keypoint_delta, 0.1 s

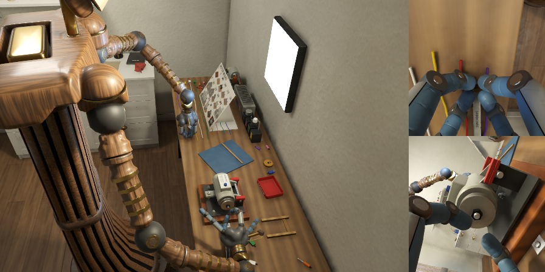R 145 1239 932, -15 -1 99, -42 91 -6, 25, tips 0 -22 163, 146 0 157, 0 23 163, -146 0 158. L -74 1326 1592, 0 100 0, -59 0 -81, 14, tips 0 16 178, 16 0 178, 0 -17 178, -16 0 178. Base. Camera 2166, 2 64 77, 100 -2 0

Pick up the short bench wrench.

R500500500501496500498504500t500499500i500500500m500500500r501500500 L499497500508501511492501488t500496498i495500497m499506497r506500497 B500500500
